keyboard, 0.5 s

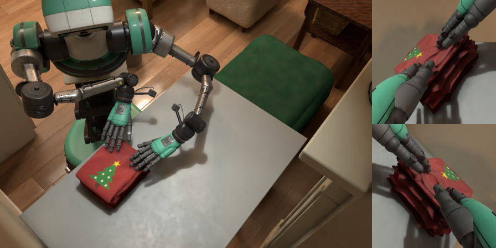R -185 1133 704, -5 97 -24, -22 -24 -95, 30, tips 56 104 74, 27 144 97, 4 154 102, -18 145 97, -40 123 85. L -56 1134 608, -22 97 -12, 86 25 45, 30, tips 56 -104 74, 27 -144 96, 5 -154 101, -18 -145 98, -40 -122 85. Base. Camera 1952, 4 83 56, 100 -5 0

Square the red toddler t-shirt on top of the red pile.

R> d1 f5 w1 e1 x1 middle 1 -1 1 L> a1 f3 x1
